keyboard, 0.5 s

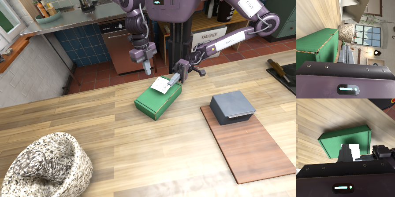R -56 413 512, 9 98 -17, 75 5 66, 0. L 44 458 463, -65 5 -75, -2 -100 -6, 0. Base. Camera 566, -10 76 64, 99 13 0

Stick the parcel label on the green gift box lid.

R> d10 f5 s9 e2 j1 L> a1 f1 w1
